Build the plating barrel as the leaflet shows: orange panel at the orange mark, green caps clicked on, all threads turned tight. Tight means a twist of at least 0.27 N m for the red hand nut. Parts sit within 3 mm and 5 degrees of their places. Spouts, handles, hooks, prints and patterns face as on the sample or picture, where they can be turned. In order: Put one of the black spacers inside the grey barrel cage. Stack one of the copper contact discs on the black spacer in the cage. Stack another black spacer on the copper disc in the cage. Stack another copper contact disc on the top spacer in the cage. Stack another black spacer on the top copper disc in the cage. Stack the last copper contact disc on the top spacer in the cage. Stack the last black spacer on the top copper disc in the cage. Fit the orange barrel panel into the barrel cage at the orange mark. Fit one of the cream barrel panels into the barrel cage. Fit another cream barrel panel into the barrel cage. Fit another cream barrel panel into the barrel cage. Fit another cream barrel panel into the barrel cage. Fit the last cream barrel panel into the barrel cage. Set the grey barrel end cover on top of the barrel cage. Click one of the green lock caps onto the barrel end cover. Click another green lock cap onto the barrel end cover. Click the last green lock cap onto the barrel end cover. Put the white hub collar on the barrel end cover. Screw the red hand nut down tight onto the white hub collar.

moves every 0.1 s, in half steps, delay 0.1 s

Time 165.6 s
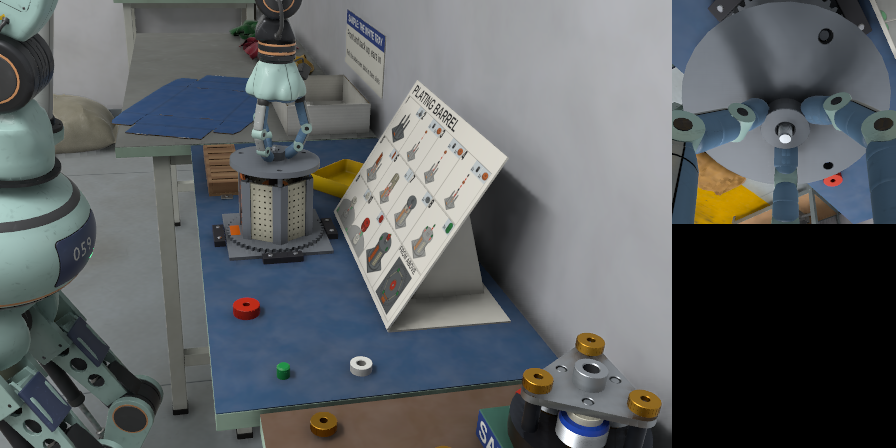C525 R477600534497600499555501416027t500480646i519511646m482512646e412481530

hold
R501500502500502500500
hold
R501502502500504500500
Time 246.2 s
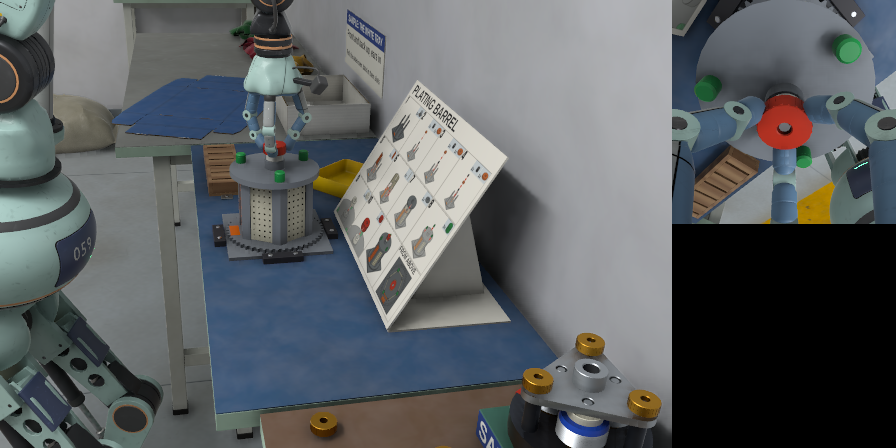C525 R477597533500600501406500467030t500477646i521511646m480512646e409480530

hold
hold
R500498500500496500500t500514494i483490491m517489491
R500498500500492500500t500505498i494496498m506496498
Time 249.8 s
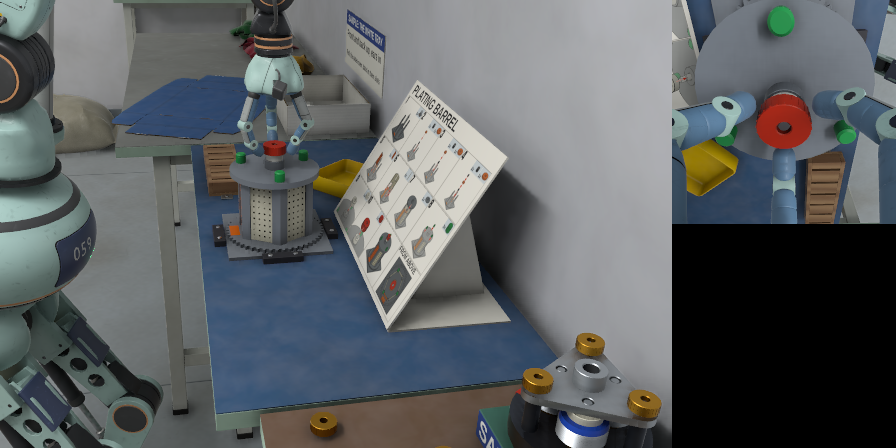C525 R477597534500600501404500527045t500470646i527515646m474515646e409480530

R500500500
hold
Rt500504500i496498500m504498500
R500500500500504500500
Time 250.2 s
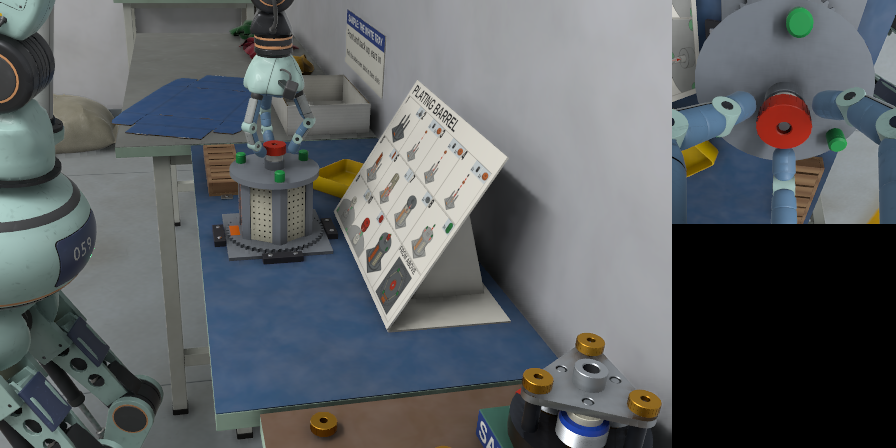C525 R477597534500600501402500517045t500470646i527515646m474515646e409480530

R500500500500508500500t500504500m504498500
R500500500500512500500t500504500i496498500m504498500
R500500500500514500500t500504500m504498500
R500500500500522500500t500502500i496498500m504498500
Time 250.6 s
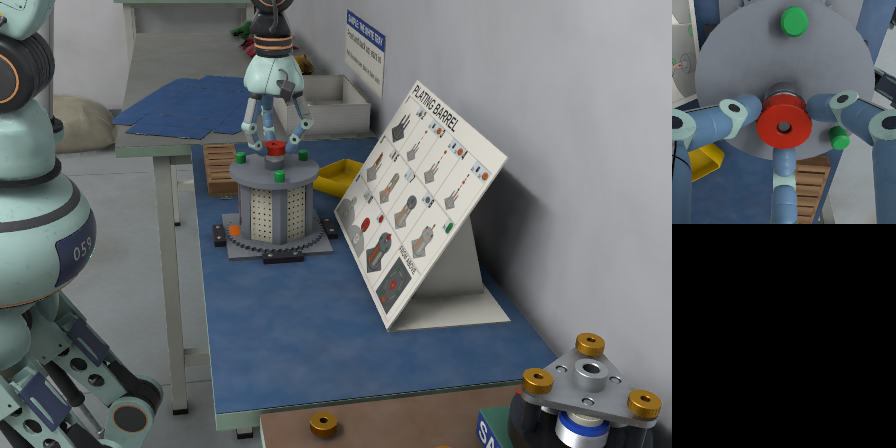C525 R477597534500600501403500526034t500475647i522513646m479513647e409480530

R500500500500536500500i499500500m501499500
R500500500500566500500t500508497i490495496m509494496
R500500500501592502500t500515493i481490490m518488490
R499500498501604502500t500520491i475487486m523485486
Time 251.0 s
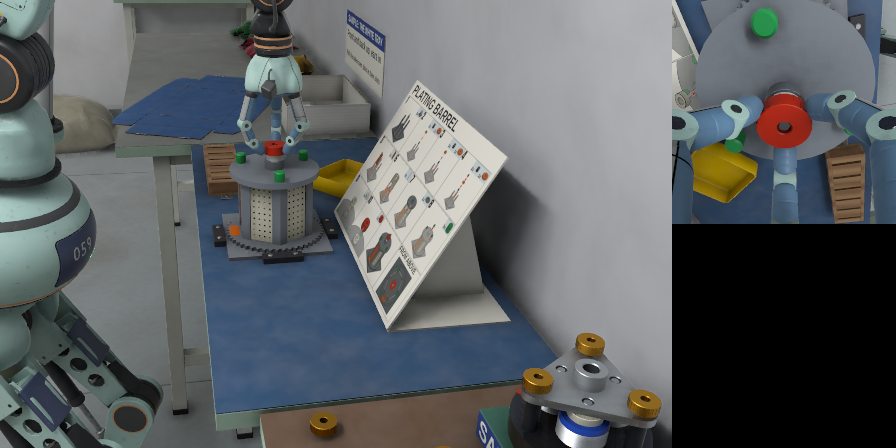C525 R477597534500600501419500559032t500476647i522512646m480513646e409480530

R499500498501608502500
R498500501501606502500i476489487m521485487
R497500500500608503500
R497500500500608503500i474491487m518483487
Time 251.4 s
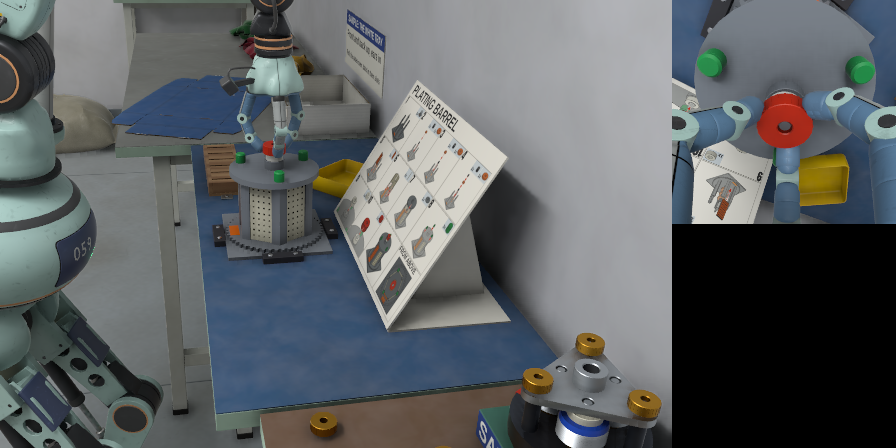C525 R477597533500600501486499599031t500476646i523509646m483514646e409480530

R498500501501602502500i473494487m517480487
R498498501501578502500i470497487m514477488
R498500501500496500500i469500487m512476489
Ri468501487m511474489
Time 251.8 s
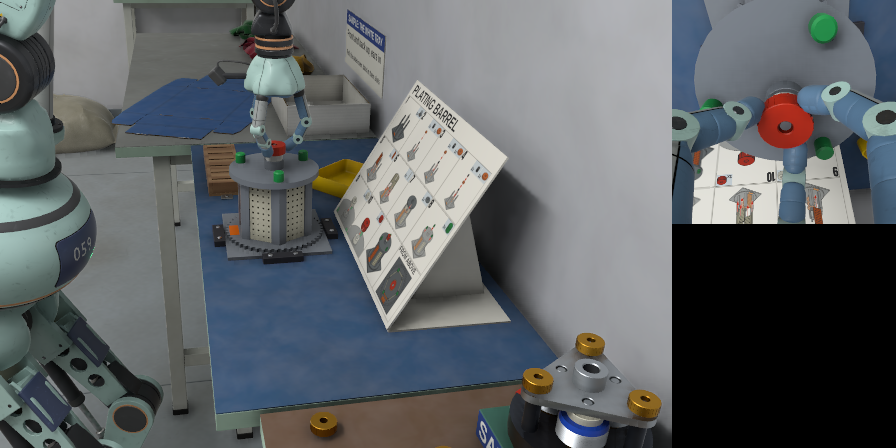C525 R477597533500600501544499590031t500477646i525505645m486518645e409480530

hold
Ri471499487m515475487
hold
Rt501518491i471500487m515474486
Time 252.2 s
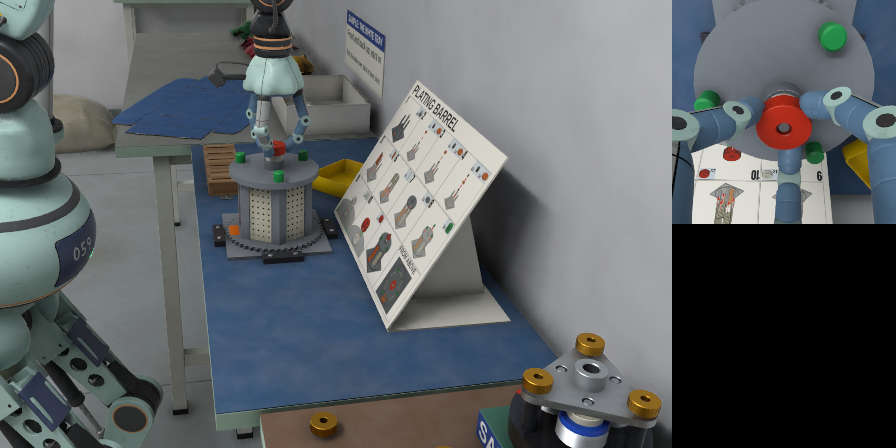C525 R477597533500600501531499595031t500477646i523508646m483515646e409480530

R502500499500508500500
R502500499500518500500t501518491i470501486m514473486
R503500500500522500500
Rt501518492i470502487m514472486
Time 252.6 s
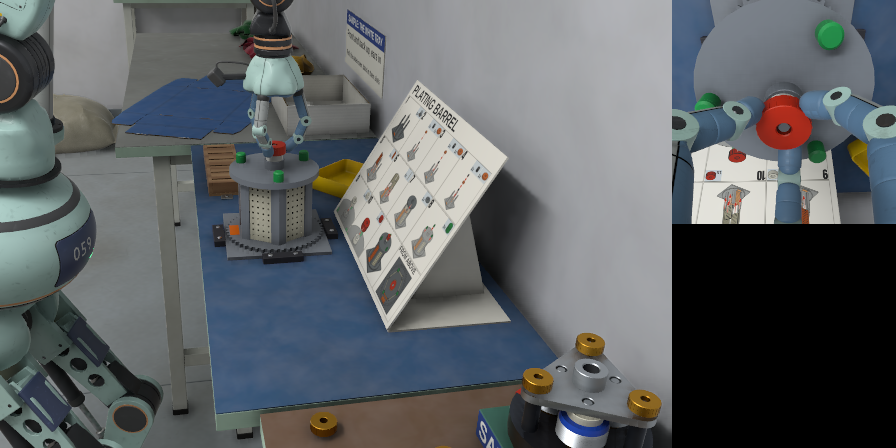C525 R477597533500600501538499593031t500477646i523507645m483515646e409480530

hold
Rt501518492i469504487m513471486
hold
Rt501511496i483499494m511485493
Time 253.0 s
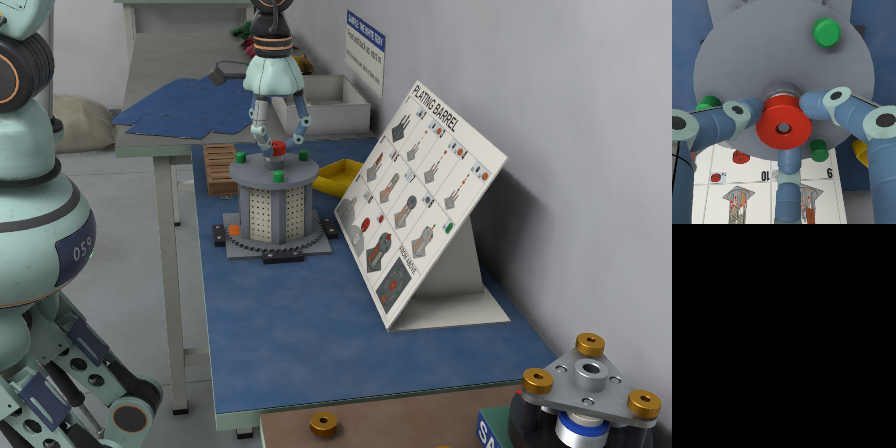C525 R477597533500600501540499592031t500477646i522508645m483515646e409480530

R500498500t500501500i498500500m501498500
Rt500498500i502501500m498501500
R500498500t500496500i502503500m496501500
R500494500500504500500t500491500i506507500m490503500
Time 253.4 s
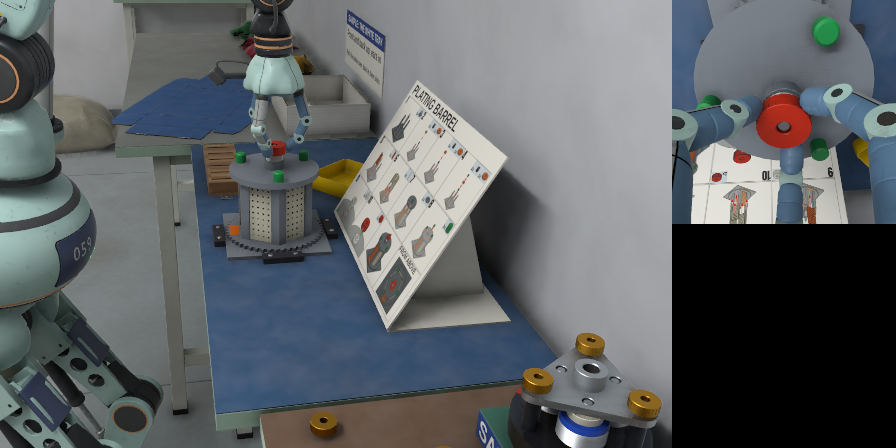C525 R477597533500600501541499591035t500474647i525507646m482517646e409480530

R500484500t500478499i517515500m478508500
R500466500t500480500m479507501
R500438500t500487500i511510500m485505500
R500422500
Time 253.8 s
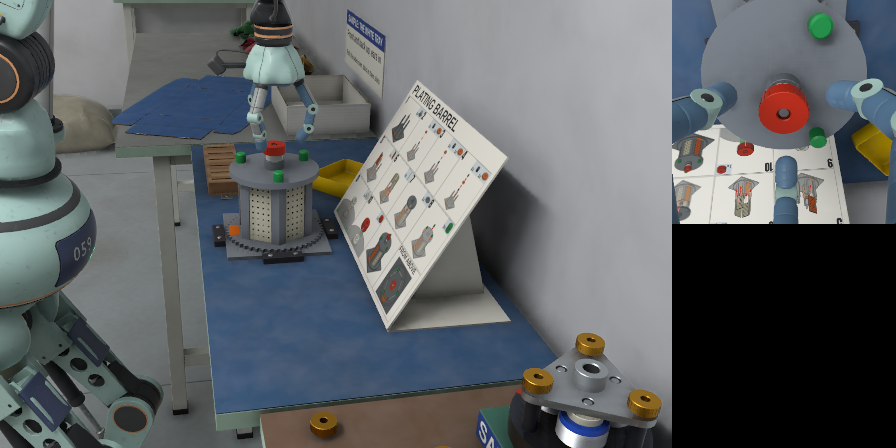C525 R477589533500600501542499591076t500453646i540521646m461524647e404478530

R500414500
R499426498i501501500m499500500
R499450498
R500474500
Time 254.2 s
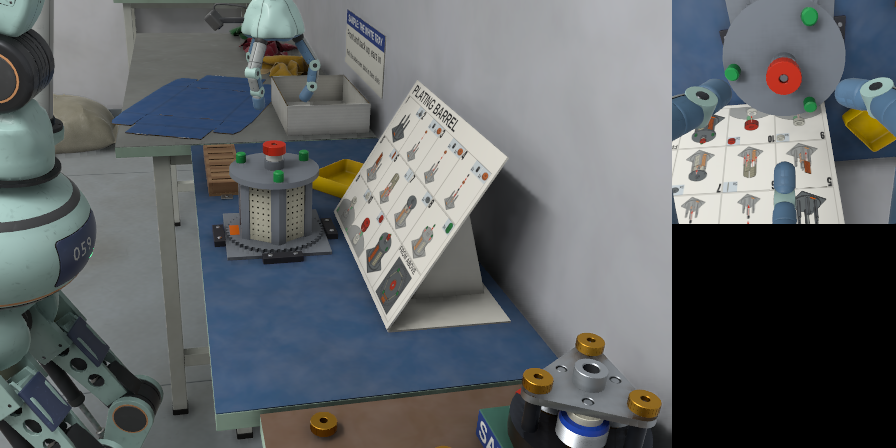C525 R477574533501600501542499591079t500452647i541523646m459524646e398476529

R501490502i500501500
hold
R500500500
hold
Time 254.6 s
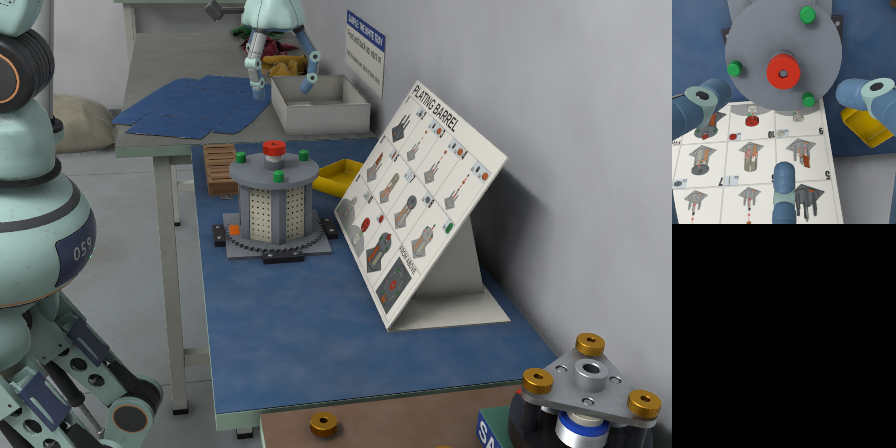C525 R477572533500600501542499591079t500452647i541524646m459524647e397476529

hold
hold
hold
hold
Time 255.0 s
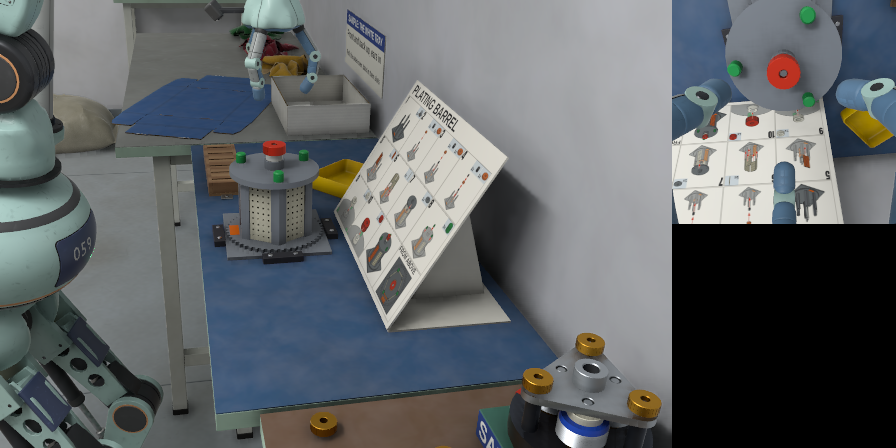C525 R477572533500600501542499591079t500452647i541524646m459524647e397476529

hold
hold
hold
hold
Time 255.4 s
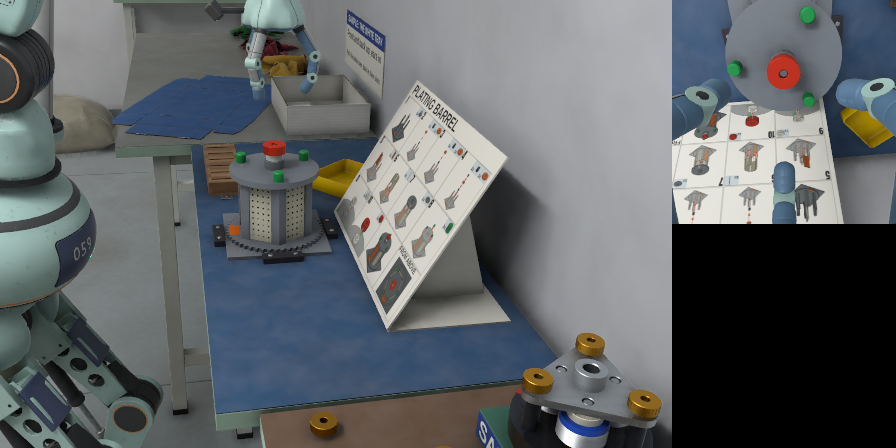C525 R477572533500600501542499591079t500452647i541524646m459524647e397476529

done
